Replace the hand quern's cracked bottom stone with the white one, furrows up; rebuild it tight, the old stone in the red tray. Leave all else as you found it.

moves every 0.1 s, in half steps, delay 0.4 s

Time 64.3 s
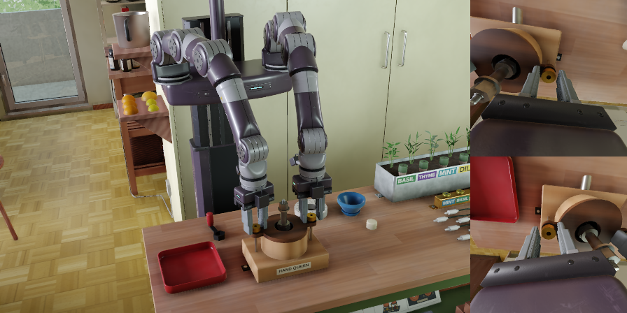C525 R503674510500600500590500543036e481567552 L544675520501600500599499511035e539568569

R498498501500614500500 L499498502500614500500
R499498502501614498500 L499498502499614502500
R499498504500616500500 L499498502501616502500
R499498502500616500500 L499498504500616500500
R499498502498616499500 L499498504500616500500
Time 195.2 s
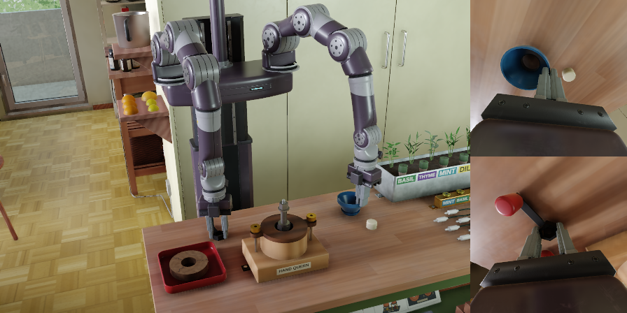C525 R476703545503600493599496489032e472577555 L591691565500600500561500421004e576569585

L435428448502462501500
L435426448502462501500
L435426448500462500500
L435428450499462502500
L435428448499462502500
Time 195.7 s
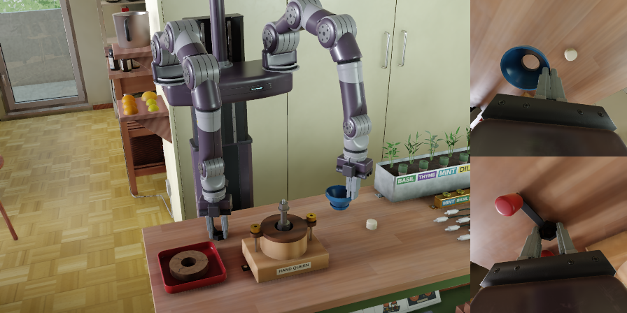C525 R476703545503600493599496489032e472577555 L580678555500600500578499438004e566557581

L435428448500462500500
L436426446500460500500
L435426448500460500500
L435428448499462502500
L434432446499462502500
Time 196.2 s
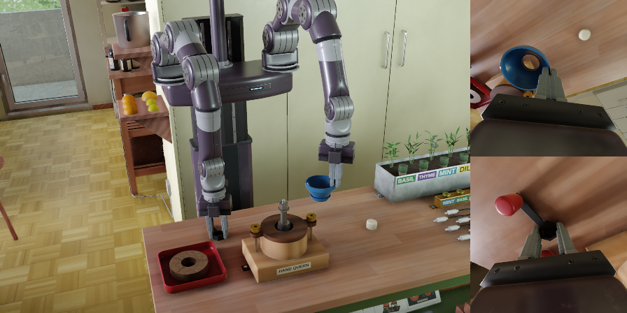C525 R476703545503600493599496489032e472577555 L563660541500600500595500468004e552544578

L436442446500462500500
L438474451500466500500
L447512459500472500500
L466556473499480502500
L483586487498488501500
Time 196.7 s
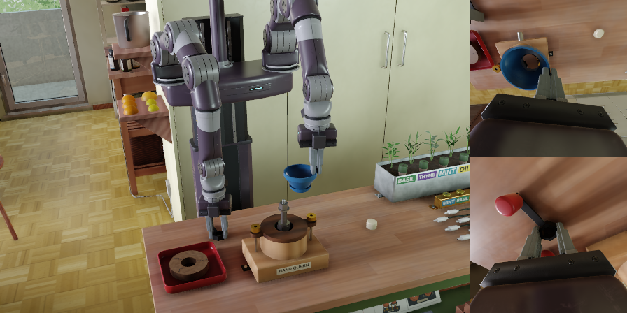C525 R476703545503600493599496489032e472577555 L546641527500600500600500503004e540537578

L494592498498494501500
L499576504
L503548505
L503526505
L501508502
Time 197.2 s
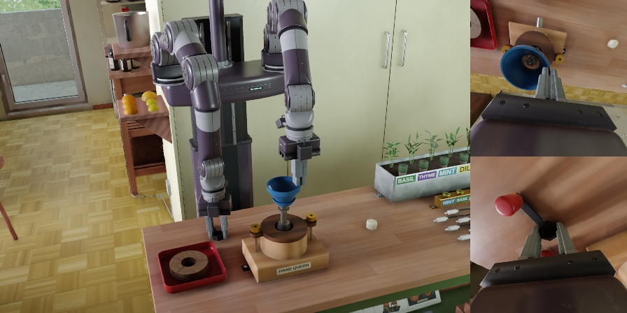C525 R476703545503600493599496489032e472577555 L535645518500600501597500525004e534548572

hold
hold
hold
hold
hold
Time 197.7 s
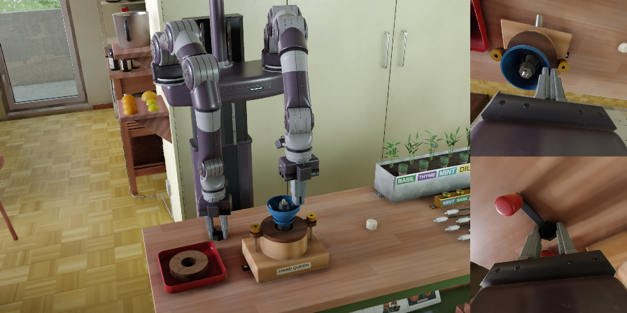C525 R476703545503600493599496489032e472577555 L535660518500600500596500527004e534557570

L501498504
hold
L501498502
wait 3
L499502502
L499506504
L499510504
L499510504
L499510502
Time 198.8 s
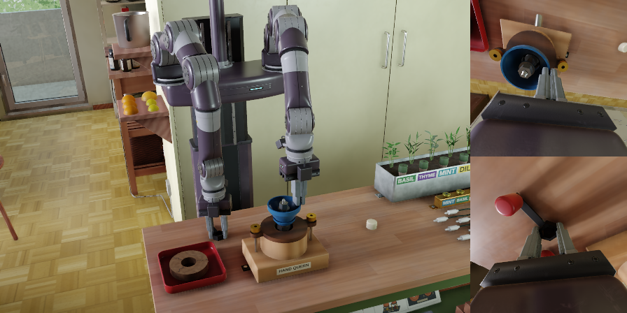C525 R476703545503600493599496489032e472577555 L535660518500600500596500526004e534557570

L499508502
L501508502
L501510502
L501510504
L501508504
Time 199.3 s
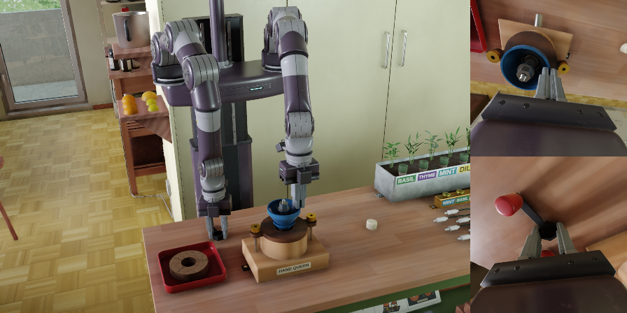C525 R476703545503600493599496489032e472577555 L535663518500600500596500526004e534559570

hold
hold
hold
R502490501 L501498504501500498514
R504480499500496500500 L501496504
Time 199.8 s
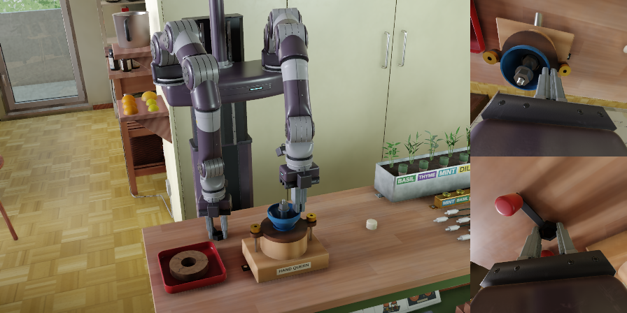C525 R476703545503600493599496489032e472577555 L535665517499600500596501527004e534561569

R514466493500490500500
R526452486501484502500 L499492502
R544436472501478502500 L501484502
R559426464503472503500 L505474505500496500500
R567420457503470503500 L521472514500488500500
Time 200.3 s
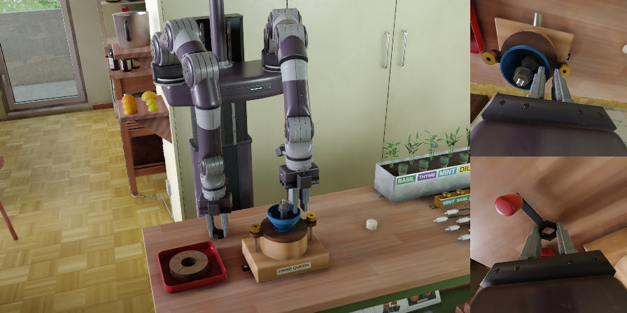C525 R477701545503600493600496491032e472575555 L535665518500600500596500527018e534562569

R569418458501470502500 L539482525500478500506
R569416458501470502500 L559508534500468500500
R567416457501468502500 L573534544500458500505
R567418456504468501500 L581548548500454500500
R567418456504470501500 L582552548500454500503
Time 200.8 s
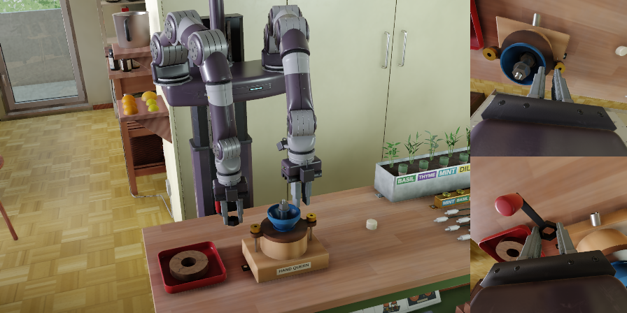C525 R490683536502600495599498513032e478561557 L538661519500600500595500532018e535557570

R567420457501470502500 L582552548500454500500
R564420459501470502500 L584552549499452498504
R562430460501472502500 L584552551501454498500
R557448463502476501500 L582550548501454498503
R542492472502480501500 L582552548501454498500
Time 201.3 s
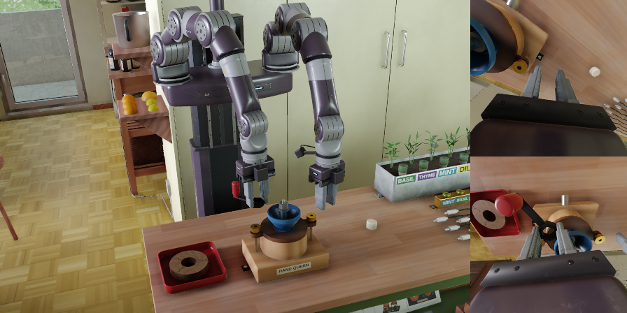C525 R507661525502600498591499541032e483550561 L558671530499600500576500565030e547559572

R527528482500486500500 L582552548499454498504
R510536492500492500500 L581552546499454498500
R500522500 L575548544501456498500
R495508503 L560538538501464498500
L541526525499476498500
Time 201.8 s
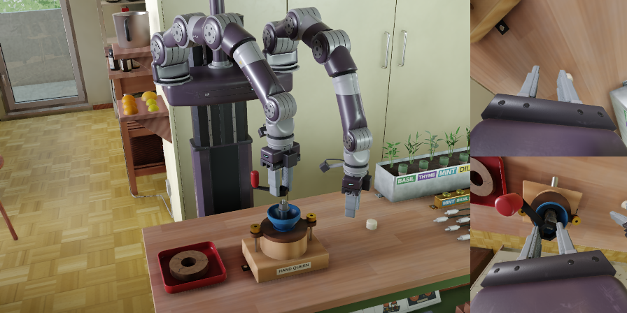C525 R522651515500600501580500560032e488552561 L580686543499600501542500591041e563568576

L520514511499486498500
L505506505
hold
R498498501
hold
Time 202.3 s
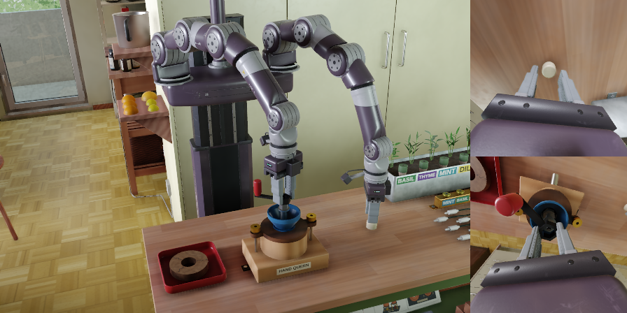C525 R523655514500600500579500562032e489558560 L596696552500600500513500599041e575579582

hold
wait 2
L496496501
hold
hold
L498498499
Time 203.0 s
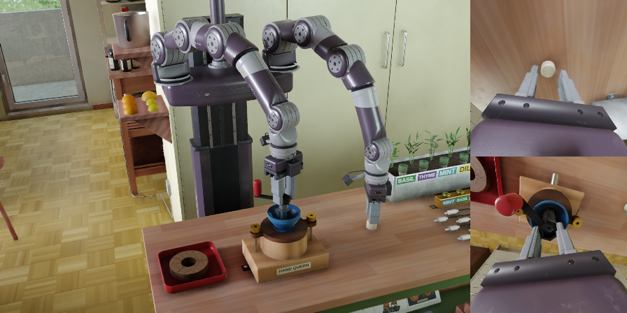C525 R523655514500600500579500562032e489558560 L597697552500600500510500599041e575581583

hold
L498498501
R497502503 L497502503
R497506503500502500500 L498506501
R497508503 L498510501
R497508503 L498510501499500502500
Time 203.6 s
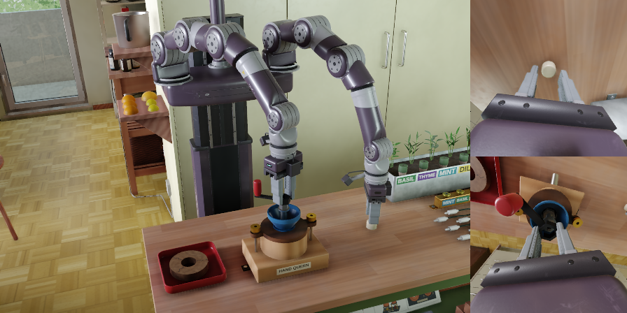C525 R523655514500600500579500562032e489558560 L597697552500600500510500599041e575581583

R497508503 L498508501
R497508503500502500500 L498508501
R495508503 L498510501
R496508501 L498510501
R498508501 L498508501
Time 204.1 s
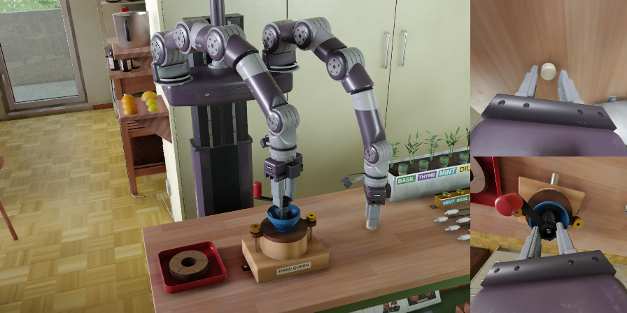C525 R523657514500600500579500561032e490559560 L597699552500600500511500599041e575583583

R498504501 L498504501
hold
hold
L498498501
R497500503500500500517 L498498501500500500479
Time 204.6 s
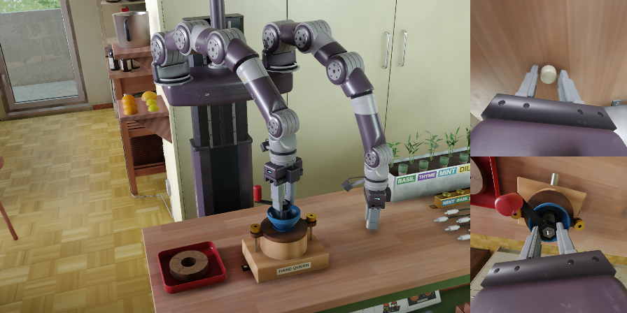C525 R523660515500600500580500560032e490562560 L597702552499600500510500599041e575586583

hold
R498498501
R498494501
hold
hold
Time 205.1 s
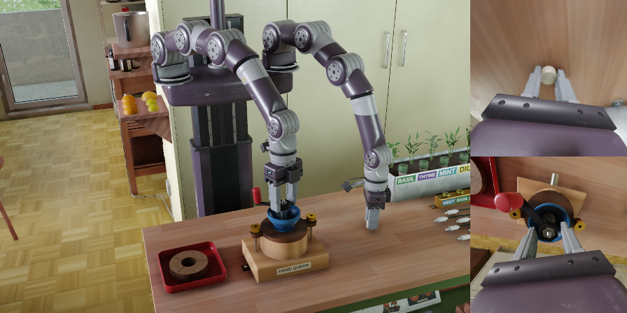C525 R523660515500600500580500560049e490562560 L597703552499600500510500599030e575587583

hold
R496482501 L494490498501498498500
R493466502 L489484495501496498500
R481440503500504500500 L472472489500488500500
R463426507500510500500 L456462480500476500500
R435430510500514500500 L436448469500464500500
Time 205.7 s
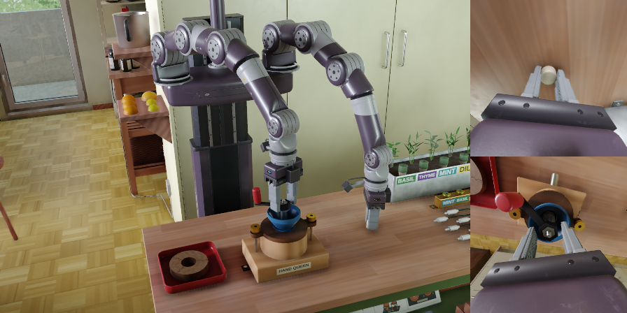C525 R523660515500600500580500560049e490562560 L597703552499600500510500599030e575587583

R407454515500516500500 L421438463500458500500
R390482517500518500500 L414432459500454500500
R384500517500518500500 L414432457500452500500
R381510519502518501500 L414432457500452500500
R381512519501518502500 L414432457500452500500
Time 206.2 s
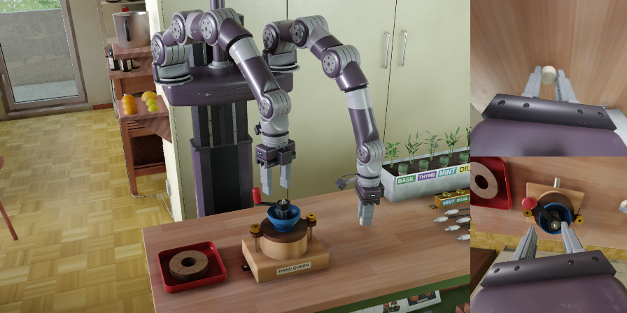C525 R516646516500600500583500556049e485546561 L588695547500600500494500600030e570579579

R381514519501518502500 L412432456500452500500
R383514519499516502500 L412430456499450502500
R388514518499516502500 L412432456499450502500
R394514518499516502500 L414432457500452500500
R420518514500512500500 L415432455500452500500
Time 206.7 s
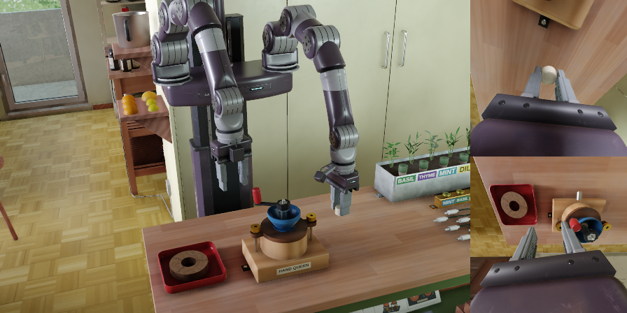C525 R490646519501600500590499543049e470535560 L568680537501600500457501590030e554563574

R450524510500510500500 L414432457500452500500
R478518505 L418434458500454500500
R493508502 L424440459500456500500
R499502502499500502500 L440466470499464502500
L456492480499472502500
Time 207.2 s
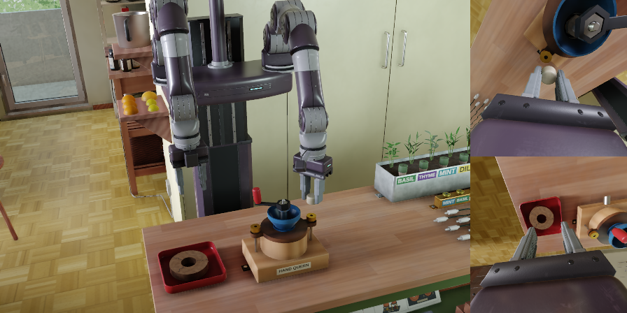C525 R460650524501600500596499529049e454533558 L543661524501600499420501560030e539553572

R501498502 L477508492500484500500
L492512498
L499510502
hold
hold
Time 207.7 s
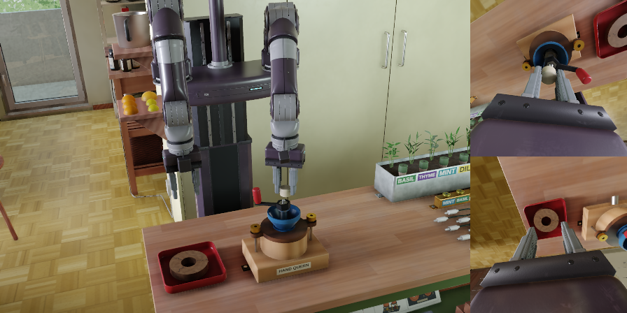C525 R457653524500600500596499526049e453535557 L526650515500600500405500531030e528552571

hold
hold
R501498502
R503498503 L505498503
hold
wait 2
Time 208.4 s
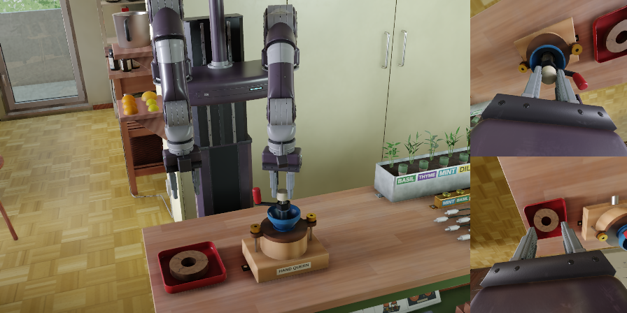C525 R457653524500600500596500526049e453535557 L524652514500600500403500526030e527554571

hold
R501498502 L499502504
L499508504499500502500
L501510502
L501510502
L501510502
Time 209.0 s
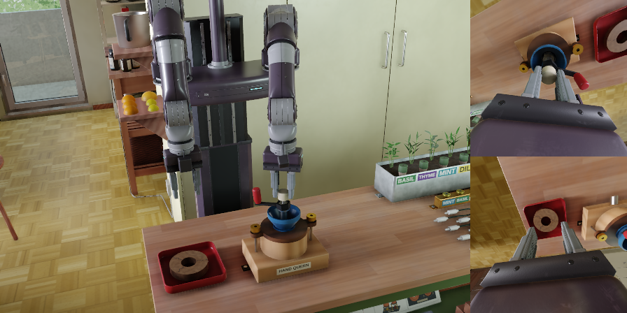C525 R458653524500600500596500526049e453535557 L525652514500600500403500526030e528554571

hold
hold
hold
L499504502500542500500
L499504502500586500500
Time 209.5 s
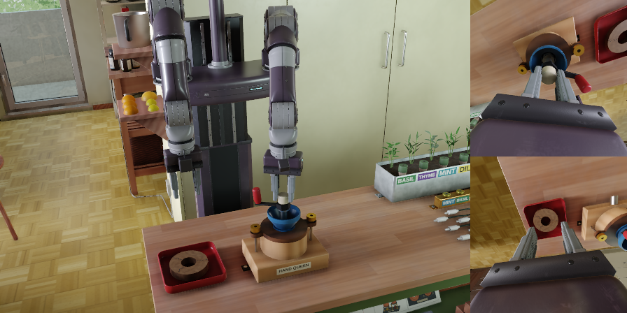C525 R458653524500600500596500526049e453535557 L525655514500600500403500526030e528556570

L499504502499608502500
L501504502499610502500
L501504502499610502500
L501504502501610502500
L501504502501610502500
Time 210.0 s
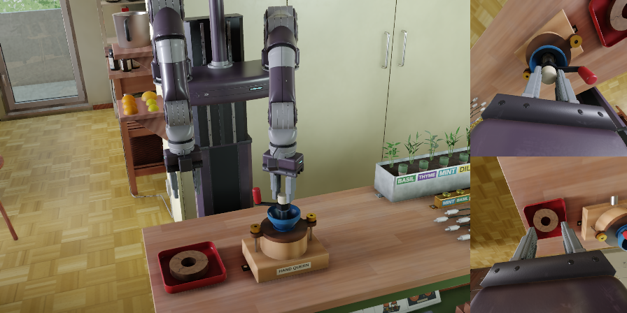C525 R458653524500600500596500526049e453535557 L525655514500600500421500561030e528556570

L502504501501610502500
L502504501502610501500
L502504501500610500500
L502504501500610500500
L502504499502610501500
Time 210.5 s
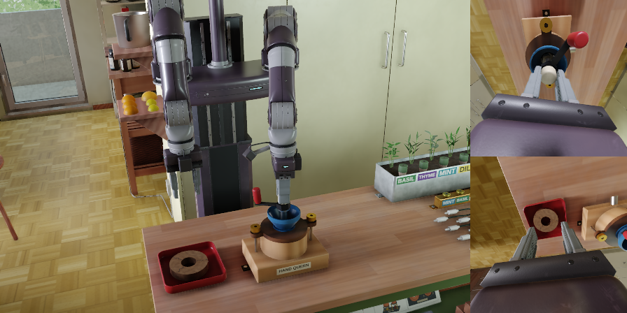C525 R458653525500600500596500526049e453535557 L524655514500600500506500600030e528556570

L501504498502610501500
L501504498500612500500
L501504498499610502500
L501504498499610502500
L501504498499610502500
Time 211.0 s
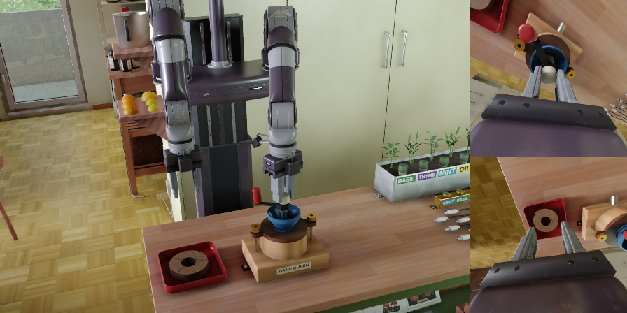C525 R458653525500600500596500526049e453535557 L525655515500600501587500550030e528557570

L499504498499610502500
L499504498499610502500
L499504498499610504500
L498504499499610504500
L498504499499610502500
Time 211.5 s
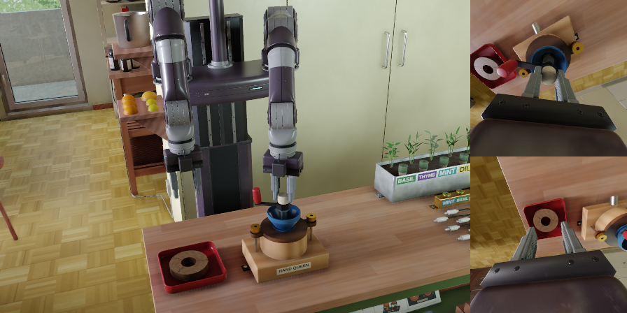C525 R458653525500600500596500526049e453535557 L525655515501600501589500455030e528557570

L498504499501610502500
L498504499501610502500
L498504499499610502500
L498504501500610500500
L498504501500610500500
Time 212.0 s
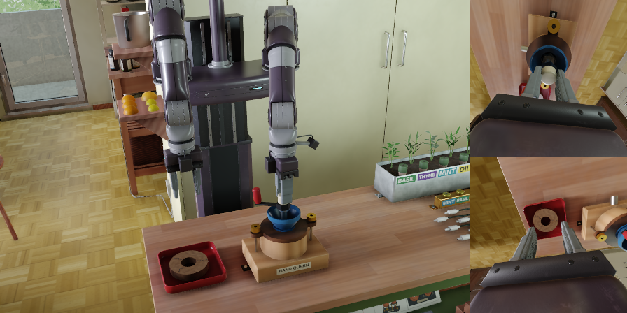C525 R458653524500600500596500526049e453535557 L525655514501600500513499401030e528556570

L498504501501612502500
L498504501501612502500
L498504501499604502500
L498504501500566500500
L499504502500526500500
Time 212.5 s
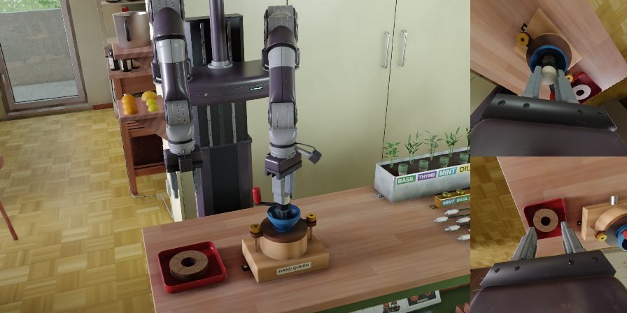C525 R458653524500600500596500526049e453535557 L525655514500600499432500427030e528556570

hold
hold
L499502504500500500511
L499500504499494502500
L499498504500458500500
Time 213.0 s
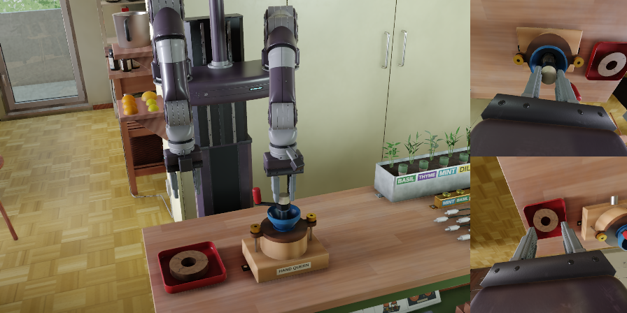C525 R458653524500600500596500526049e453535557 L525655514500600500401500488030e528557570

L499496502498416499500
L499496504498396499500
L501498504500392500500
L501498502500390500500
L502498501501392498500
L501498502501392498500
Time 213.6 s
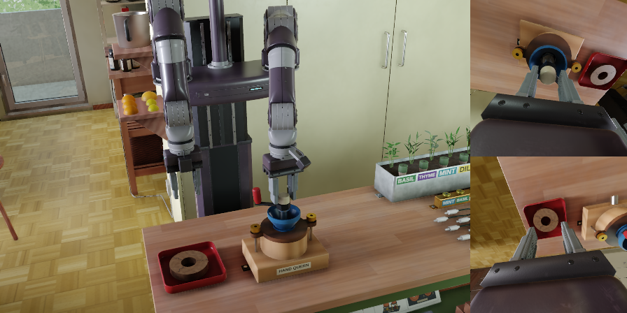C525 R458653524500600500596500526049e453535557 L524655514500600500409500459041e528556570

L501498504501392498500
L501498504498390499500
L501498502498392499500
L501498502500392500500
L501498502501392498500
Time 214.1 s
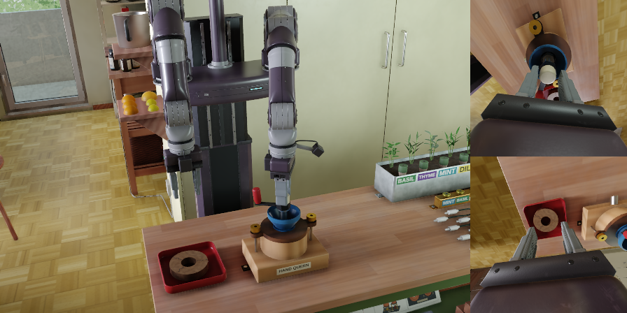C525 R458653524500600500596500526049e453535557 L525655514500600500483500401041e528556570

L501500502501390498500
L499500504500392500500
L499498504498392499500
L501498502498390499500
L501498502500390500500
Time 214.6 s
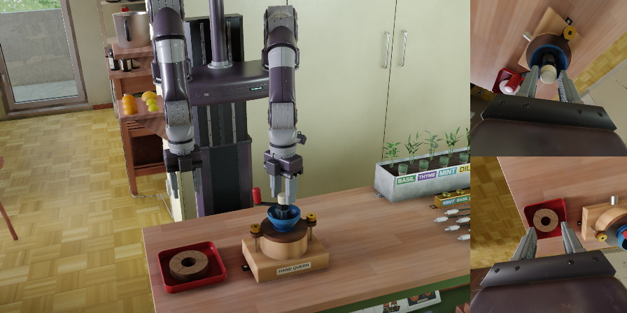C525 R458653524500600500596500526049e453535557 L525655514500600500566500425041e528556570

L501498502500392500500
L501498502501392498500
L501498502501392498500
L499498504498392499500
L499498502498390499500
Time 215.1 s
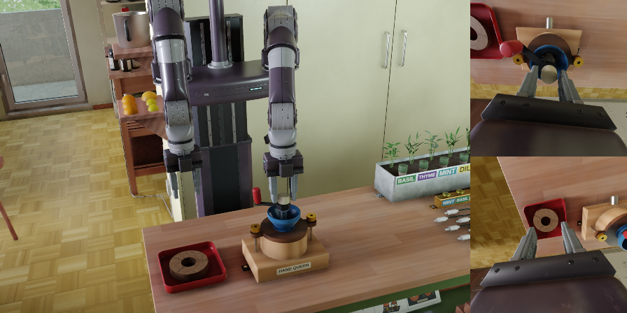C525 R458653524500600500596500526049e453535557 L525655514500600500597500523041e528557570

L501498502498390499500
L501498502500392500500
L501498502500392500500
L501498504501392498500
L499498504499392498500
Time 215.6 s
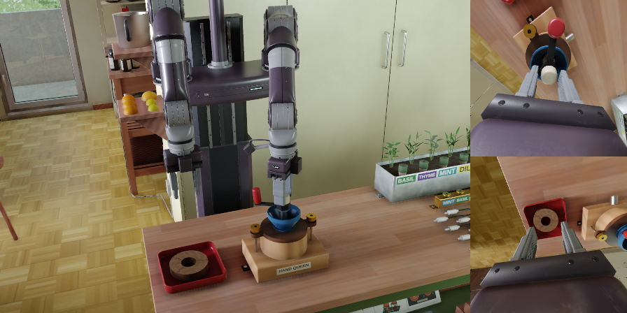C525 R458653524500600500596500526049e453535557 L524655514500600500535500594041e528557570

L499498502499392498500
L501498502498390499500
L501498502500398500500
L501498504500436500500
L501498502500474500500
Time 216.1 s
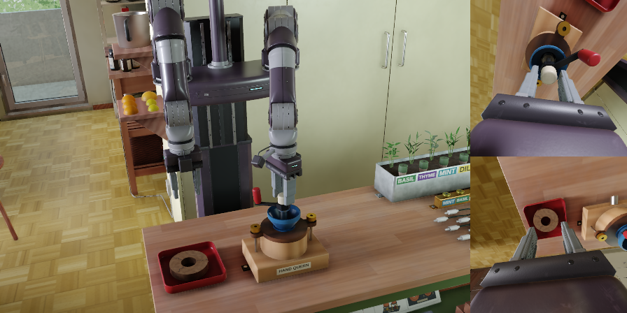C525 R458653524500600500596500526049e453535557 L525655514500600500442500581041e528557570

hold
L499498502500500500480
hold
hold
hold
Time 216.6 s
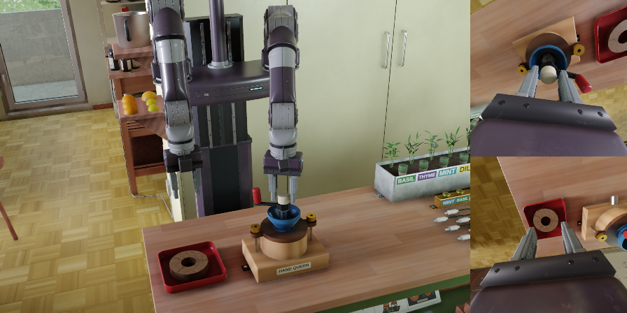C525 R458653524500600500596500526049e453535557 L525655514499600500403499526041e528556570

L501498504500508500500
L501498504500544500500
L501498504500584500500
L501498504500604500500
L501500504499608502500
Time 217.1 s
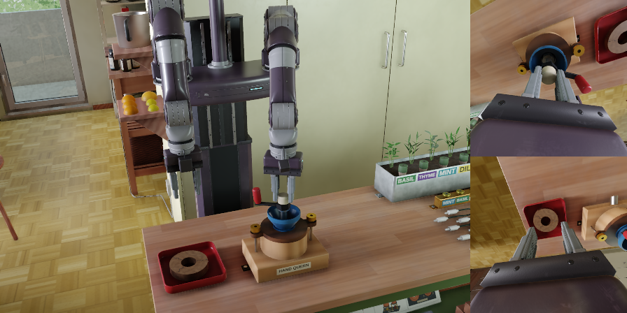C525 R458653524500600500596500526049e453535557 L525655514499600500403499526029e528557570

L501500502499608502500
L501500502499610502500
L501498502501610502500
L501498502502608501500
L502498501502608501500
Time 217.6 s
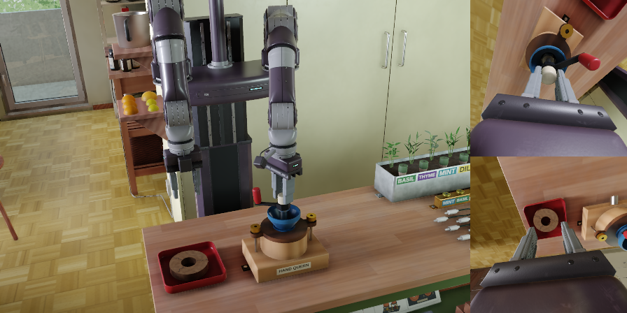C525 R458653524500600500596500526049e453535557 L524655514500600500442500581029e528556570

L502498501502610501500
L502498501502610501500
L502500501500608500500
L502500501500608500500
L502500499500608500500
